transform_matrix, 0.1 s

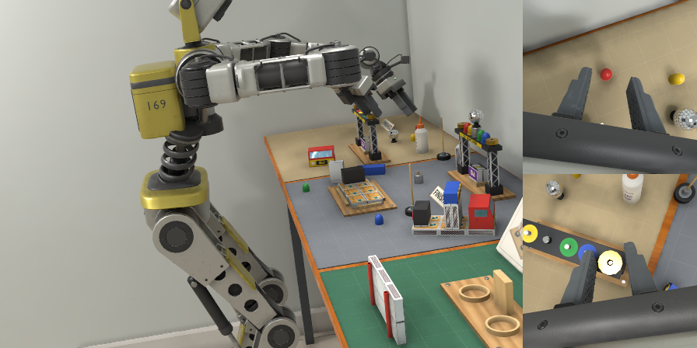R 482 64 142, 50 29 -82, 50 -87 0, 32. L 663 320 69, 48 -32 -82, -55 -83 0, 40. Base. Camera 73 -1685 542, 5 96 -29, 99 -9 -14
right matrix: 0.707 0.498 0.502 0.482 0.407 -0.867 0.287 0.064 0.578 0.002 -0.816 0.142; gripper: 0.032
left matrix: 0.683 -0.551 0.479 0.663 -0.448 -0.834 -0.320 0.320 0.576 0.004 -0.817 0.069; gripper: 0.040
base: 0.000 0.000 0.000

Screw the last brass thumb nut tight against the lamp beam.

right matrix: 0.736 0.565 0.373 0.482 0.505 -0.825 0.254 0.065 0.451 0.001 -0.892 0.142
